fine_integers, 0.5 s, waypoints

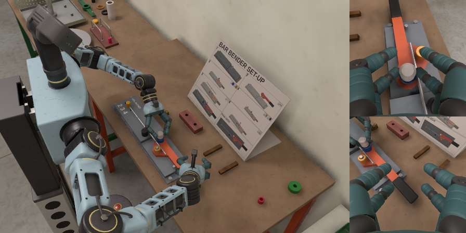R 407 -264 164, 43 70 -57, 85 -53 0, 47, tips 19 -32 131, 19 31 131, -19 30 131, -19 -31 131. L 368 -25 86, 0 -80 -60, -100 1 0, 32, tips 19 25 130, 19 -23 130, -19 -19 130, -19 19 130. Base. Camera 84 -869 1145, 26 63 -73, 93 -38 0
40662,-26354,16362,-21336,-11872,-11129,4688,1859,-3174,13134,1857,3134,13118,-1857,3017,13054,-1857,-3063,13061,36803,-2465,8620,16567,-16704,8358,3221,1855,2524,13035,1857,-2317,13013,-1857,-1933,13045,-1857,1932,13049,0,0,0

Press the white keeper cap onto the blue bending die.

40682,-26379,16366,-21341,-11877,-11124,4666,1859,-3154,13132,1857,3160,13113,-1857,3005,13051,-1857,-3047,13061,36836,-2420,11059,16574,-16702,8354,3377,1855,2519,13171,1857,-2491,13154,-1857,-2632,13113,-1857,2629,13114,-3,-2,0
